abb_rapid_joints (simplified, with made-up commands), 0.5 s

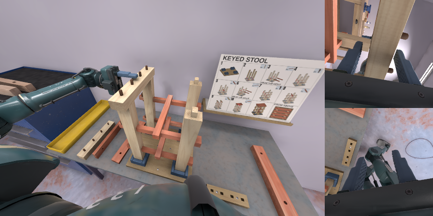R joints 88 118 -69 136 105 -103 73, 201 -432 349, -1 1 -100, -80 -59 0, 46. L joints 61 70 -60 94 -10 69 3, 450 219 434, 1 -100 0, 1 0 100, 56. Torso joints 399. Base. Head 15 41. Camera 111 22 636, 73 20 -65, 26 -97 0
T_ROB_R: MoveAbsJ [88.1,118.2,-69.0,135.6,105.3,-102.9,72.9], v10, fine, tool0;
T_ROB_R: g_MoveTo 45.5;
T_ROB_L: MoveAbsJ [60.6,70.2,-60.0,93.7,-10.4,68.9,3.5], v10, fine, tool0;
T_ROB_L: g_MoveTo 55.8;
Set_torso [399.1];
Set_base [0.0,0.0,0.0];
Set_head [14.9,40.6];

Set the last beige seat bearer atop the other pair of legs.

T_ROB_R: MoveAbsJ [88.1,118.2,-69.1,135.5,105.2,-102.9,72.9], v10, fine, tool0;
T_ROB_L: MoveAbsJ [60.4,72.5,-59.4,87.5,-11.3,77.1,2.6], v50, fine, tool0;
